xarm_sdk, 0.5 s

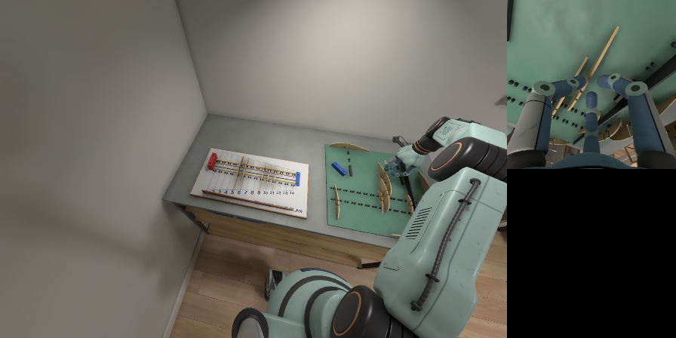R 588 -322 70, 0 6 -100, 4 -100 -6, 20, tips 0 -18 146, 16 9 147, -15 9 146. Base. Camera 37 224 737, 53 11 -84, 20 -98 0
arm.set_servo_cartesian([587.6, -321.6, 70.5, -176.8, 0.1, 2.3])
arm.set_gripper_position(117)
arm.move_thumb(0.0, -17.8, 146.1)
arm.move_index(15.7, 9.0, 146.6)
arm.move_middle(-15.1, 8.8, 146.3)
base.move(0.0, 0.0, 0.0)

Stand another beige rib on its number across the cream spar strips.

arm.set_servo_cartesian([587.8, -321.4, 52.3, -176.9, -0.1, 2.4])
arm.set_gripper_position(118)
arm.move_thumb(0.0, -17.9, 146.1)
arm.move_index(15.8, 9.1, 146.6)
arm.move_middle(-15.2, 8.8, 146.3)
base.move(-0.1, 0.0, 0.0)
